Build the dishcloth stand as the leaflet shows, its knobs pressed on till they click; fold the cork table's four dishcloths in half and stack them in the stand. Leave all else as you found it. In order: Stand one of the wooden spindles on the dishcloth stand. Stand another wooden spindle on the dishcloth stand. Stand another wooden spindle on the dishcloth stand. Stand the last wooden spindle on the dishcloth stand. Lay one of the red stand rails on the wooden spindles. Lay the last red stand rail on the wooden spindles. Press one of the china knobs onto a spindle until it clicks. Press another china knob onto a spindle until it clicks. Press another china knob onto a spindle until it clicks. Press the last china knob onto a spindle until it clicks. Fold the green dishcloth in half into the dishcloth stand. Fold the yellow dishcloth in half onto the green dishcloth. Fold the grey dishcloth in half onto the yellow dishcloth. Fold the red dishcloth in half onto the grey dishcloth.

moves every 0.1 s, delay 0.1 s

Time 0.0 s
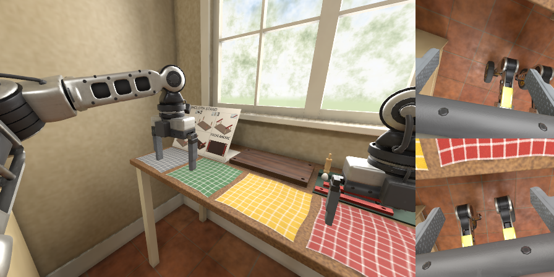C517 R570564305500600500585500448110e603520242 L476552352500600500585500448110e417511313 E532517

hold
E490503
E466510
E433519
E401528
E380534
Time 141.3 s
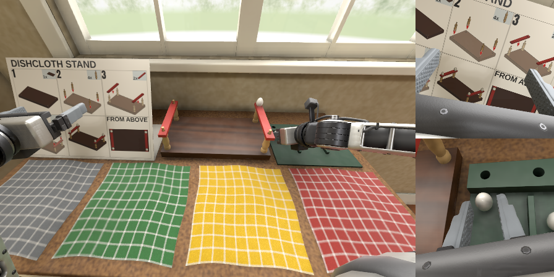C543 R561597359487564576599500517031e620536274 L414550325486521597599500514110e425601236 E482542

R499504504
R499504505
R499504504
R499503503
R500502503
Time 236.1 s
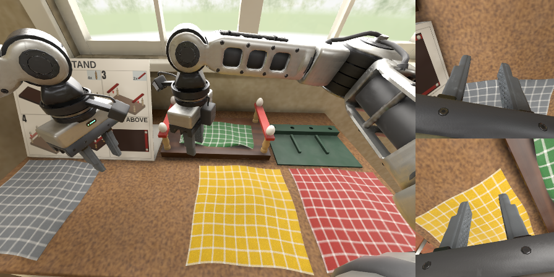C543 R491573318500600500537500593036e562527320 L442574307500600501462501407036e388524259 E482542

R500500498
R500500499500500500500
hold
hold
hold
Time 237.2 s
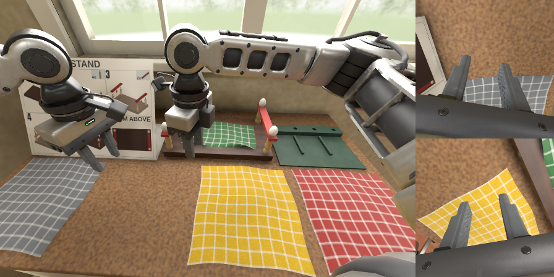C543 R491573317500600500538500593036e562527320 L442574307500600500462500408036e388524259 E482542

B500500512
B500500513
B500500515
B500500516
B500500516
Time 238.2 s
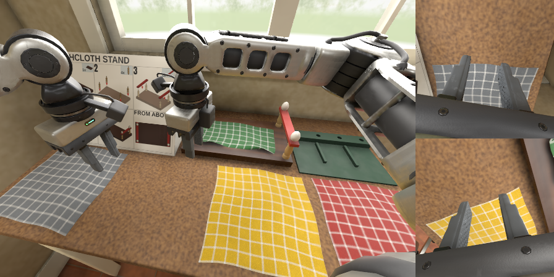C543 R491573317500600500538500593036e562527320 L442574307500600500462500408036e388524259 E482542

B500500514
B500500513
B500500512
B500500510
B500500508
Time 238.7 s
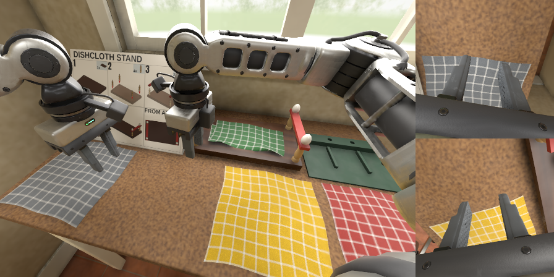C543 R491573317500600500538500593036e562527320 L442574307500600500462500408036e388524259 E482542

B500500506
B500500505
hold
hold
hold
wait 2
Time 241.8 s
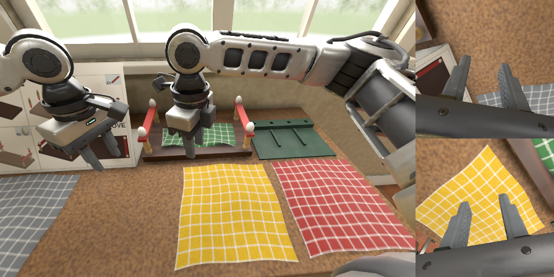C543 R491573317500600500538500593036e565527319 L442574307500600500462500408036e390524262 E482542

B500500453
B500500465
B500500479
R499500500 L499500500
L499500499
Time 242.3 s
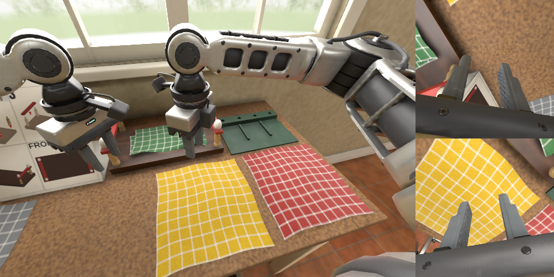C543 R491573317500600500538500593036e562527320 L442574307500600500462500408036e388524259 E482542

R499500500
L500500500
hold
hold
R499500503500498500500 L501500503500498500500
R497501508500496500500 L503500507500496500500
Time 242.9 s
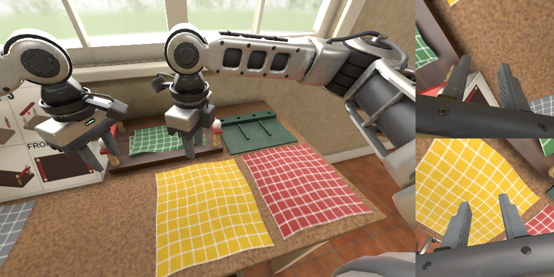C543 R491573317500600500538500593036e562527320 L442574307500600500462500408036e388524259 E482542

R496501512500494500500 L505501511500494500500
R495501515500492500497 L506501515500492500497
R493501520500489500500 L508501518500491500500
R492502524500487500497 L509501521500489500500
R491502524500487500500 L509502523500488500500
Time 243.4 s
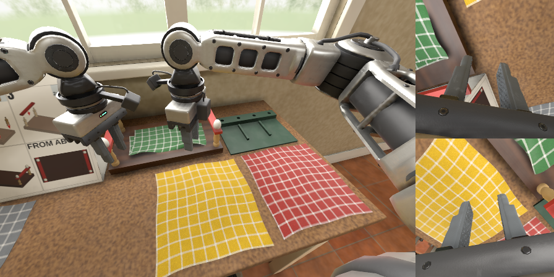C543 R488574325501600500522500598031e558528321 L445574315500600499476500403033e395524266 E482542

R491502524500487501500 L510502523501488500497
R491503526501487501500 L509502523501487500500
R491504529501487500496 L507502524500487500500
R490507532500488500500 L503505527500488500500
R489508535500489500500 L499508530501488501496
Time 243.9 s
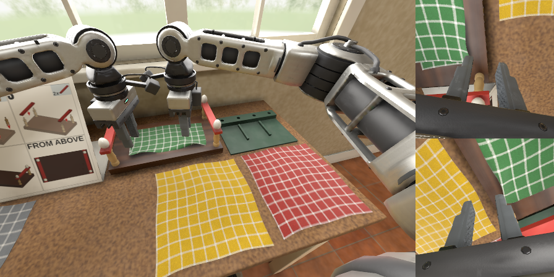C543 R482576340500600500497500600027e550530321 L450575329500600499500499400030e405525274 E482542

R489509536501489500500e477500499 L495509532501488501500e522502514
R489509536501489500496e474500498 L494510533500489500500e524502512
R489510535501491501500e470502497 L494511533500490499500
R490513533501492500500 L494513531501491500500
R492515528501495500500 L494514525501494501500
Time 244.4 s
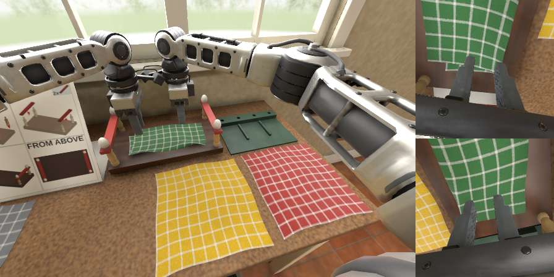C543 R477581359500600499478501598023e534530319 L447580346500600499521499402026e419528281 E482542

R494517521 L494514519501497500497
R496515514 L496512514501499500497
R497510510 L497509510501500500497
R499505505
hold
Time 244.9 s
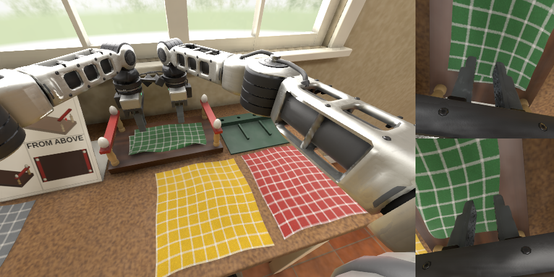C543 R474588368500600500475500597023e523534316 L445587355500600500525500403023e428531284 E482542

L500500500
hold
hold
hold
R500506501
R500513501
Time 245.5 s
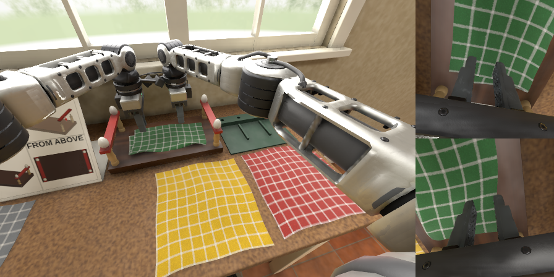C543 R474588369500600500475500597023e524534316 L445587355500600500525500403023e428531284 E482542

R499516500
R499515500
R500512500
R500508500
R500505500
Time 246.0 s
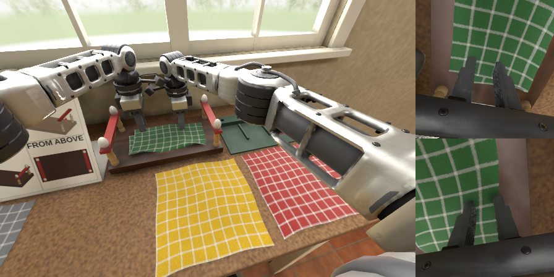C543 R474596369500600500475500597023e522538315 L445587355500600500525500403023e428531284 E482542

R500504500
hold
hold
R501504499
R501504497
R501504495
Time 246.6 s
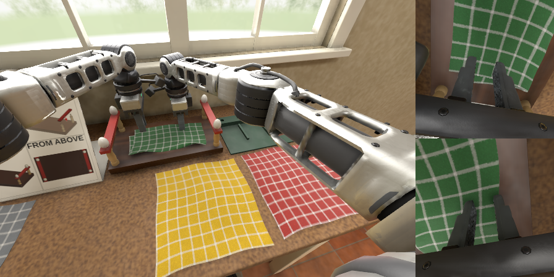C543 R474596369500600500475500597023e523538316 L445587355500600500525500403023e428531284 E482542

R502504493
R502504492
R503504492
R503504491
R503504491
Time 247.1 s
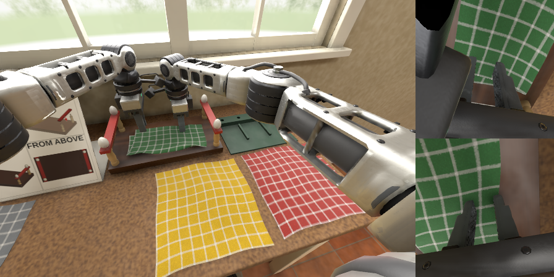C543 R475596365500600501475499597023e530538318 L445587355500600500525500403023e428531284 E482542

R502504492
R502504493
hold
R501504497
hold
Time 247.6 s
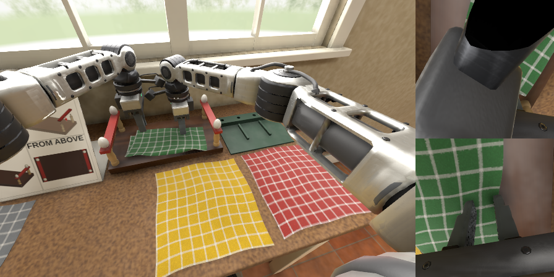C543 R476596362500600501475499597023e533539319 L445587355500600500525500403023e428531284 E482542

R501504499
hold
R501504499499500500500
R501504499497500499500
R500504499496500499500
R500504500496499499500
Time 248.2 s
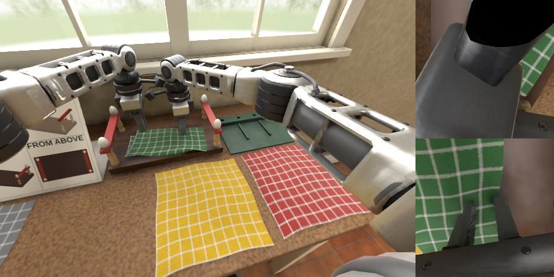C543 R476596362500600498475502597023e532539319 L445587355500600500525500403023e428531284 E482542

R500504499497499499500
R500504499498500499500
hold
hold
R500504500501500500500
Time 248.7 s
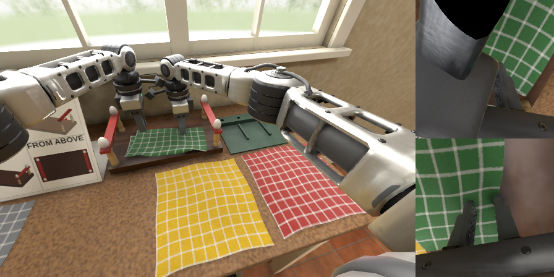C543 R476596362501600495475505597023e529539318 L445587355500600500525500403023e428531285 E482542

R500504500503499501500
R500504500502497501500
R501504500500495500500e502499500
R500504500500493499500e499498499
R500504500500493500500e500500500
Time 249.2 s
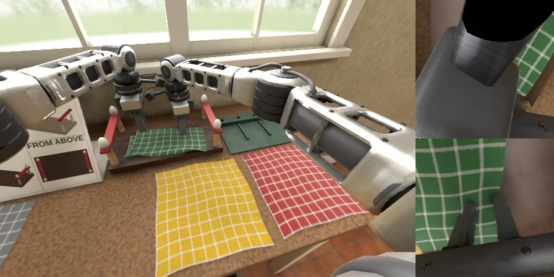C543 R476597362501600498470502595023e532538319 L445587355500600500525500403023e428532285 E482542

R501504500499493500500
R501504500499493500500
hold
hold
L499501501
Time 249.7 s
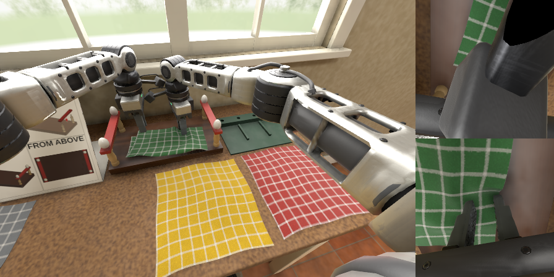C543 R476597362501600497460503592023e531538319 L445587355500600500525500403023e428532285 E482542

R500504499500503499500 L499506504500503500500
R500504500500506499500 L499511507500506500500
R501504500500507500500 L499515508500508500500
R501504499500508500500 L498517508500508500500
R500504500500509500500 L499515505500505500500
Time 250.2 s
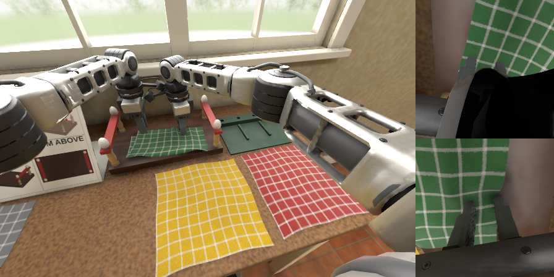C543 R476597362501600498468502595023e532539319 L444592357500600500516500401023e436536286 E482542

R500504500499509500500 L500512502
R500504499499508500500 L499509501
R500504499500506500500 L500506501
hold
hold
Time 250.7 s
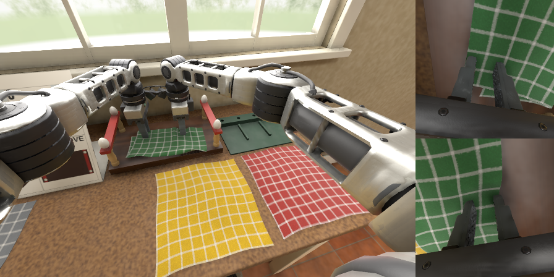C542 R476597362500600498481502598023e532539319 L444597358500600500513500401023e439537286 E482542

hold
L500504500499500500500e519503501
Le521503501
hold
R500504500
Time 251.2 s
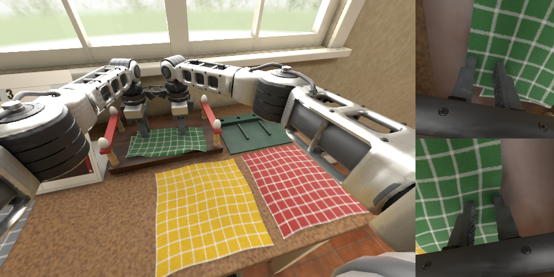C543 R476596362500600498481502598023e532539319 L444596358500600500513499401023e445538287 E482542

hold
L500504501e496501500
L499504502502499501500e474499500
L500504500504498501500
L500504494503497499500
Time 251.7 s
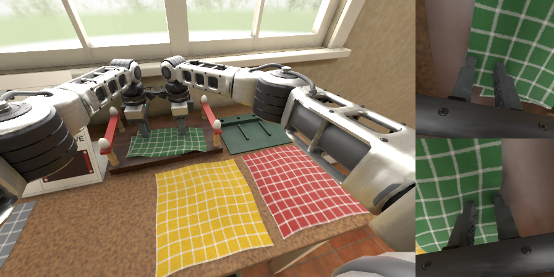C542 R476597362500600498481502598023e532539319 L444597358499600503514503401023e435537286 E482542

L501505492500497499500
L501505493498497499500
L501505494497497499500
L501505494498497499500
L502505495498497499500
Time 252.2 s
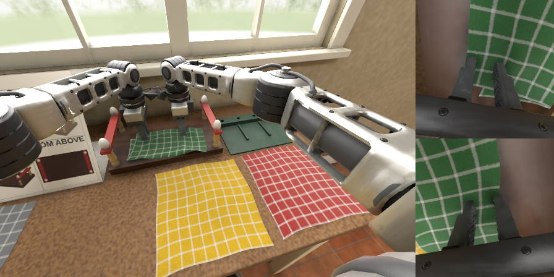C542 R476597362500600498481502598023e532539319 L444597355500600501520501402023e428537285 E482542

L501504496
L501504498499499500500
L500504499
hold
hold
L500504499498499499500
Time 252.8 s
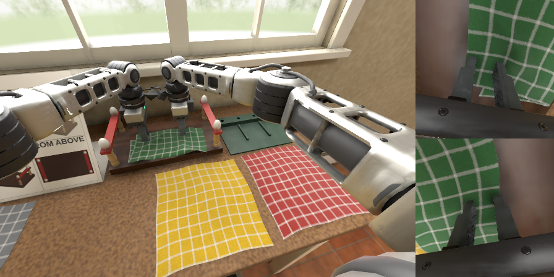C542 R476597362500600498481502598023e532539319 L444597354500600500521500402023e427537285 E482542

L500504498497499499500
L500504498497500499500
L500504499496500499500
hold
hold
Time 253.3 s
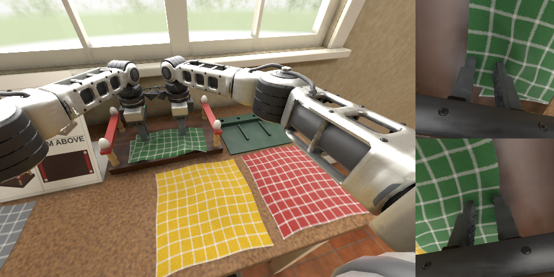C542 R476597362500600498481502598023e532539319 L444597354502600495522495403023e433537286 E482542

hold
L500505499501500501500
R500504500500500500494 L500505499502500501495
R500504499 L500504498
R501504499499500499497 L501504497500500500497
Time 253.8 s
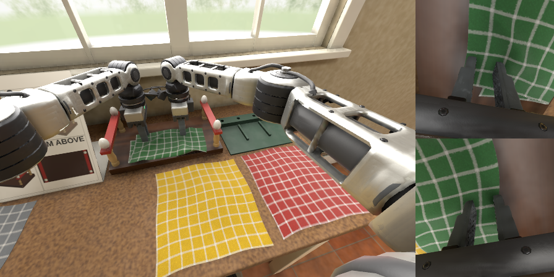C542 R476597362500600498481502598018e532539319 L444597354500600498522498402019e429537285 E482542

R501504499
R501504498499500500497 L500504498499500499497
L501504497
R501504498
hold
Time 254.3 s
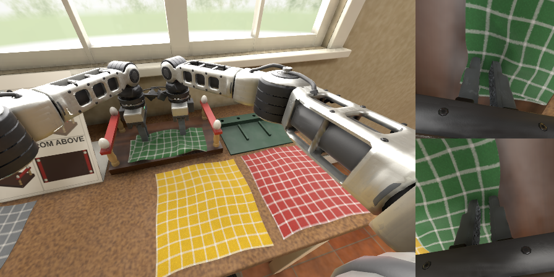C543 R476597361500600497481503598013e533539319 L445597353501600498522497402013e427537284 E482542

hold
hold
R501504498499500499493 L500504497499499500493
R502504496499500499493 L501504495498499500493
R501504496499500499493 L501504496499500500495
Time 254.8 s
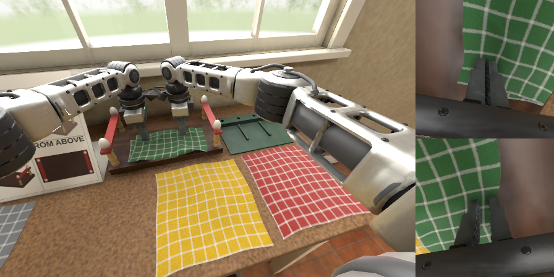C542 R476597361500600497481503598003e533539319 L445597352501600497522497403003e426537284 E482542

R501504498499500500495
hold
hold
hold
R501500500500500499500 L500500499
R501496499501501500525 L500497499500500500525
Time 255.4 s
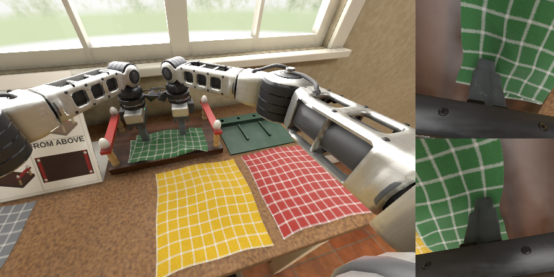C543 R476597360501600496481504598000e534539319 L445597351501600497522497403000e425537284 E482542

R500494498502501500500 L500494499501500500500
R501493498501502500531 L500492499501500500540
R501496497501502500500 L500496499
R501499497500502500500 L500499499
R500500498500501500500
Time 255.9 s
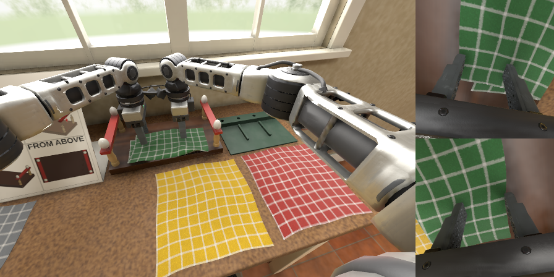C543 R477594359500600499484501599050e537538320 L445594351501600498522498402050e423535283 E482542

hold
hold
hold
R501504498 L500505500501499500500
R501508496 L500508500502498501500
R501508498 L500508500
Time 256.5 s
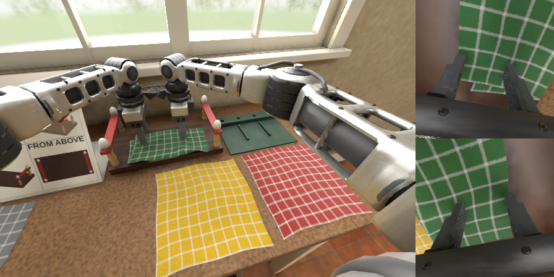C543 R477595358500600499485501599050e537538320 L445595351501600498523498403050e423536283 E482542

R500505500 L500506500
R500504500 L500504500
R500504500 L500504500
hold
hold
R500504500499500500494 L500504500500500500494
